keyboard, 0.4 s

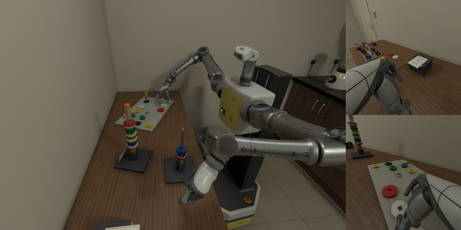R -64 668 1294, 19 87 -46, -92 0 -39, 34, tips 14 16 124, 16 85 126, 7 47 80, -11 43 71. L 46 566 393, -47 87 17, 35 0 94, 33, tips 14 -16 124, 16 -85 126, 7 -47 81, -11 -44 71. Base. Camera 710, 1 52 85, 100 -2 0

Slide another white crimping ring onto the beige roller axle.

R> d5 f22 s9 x1
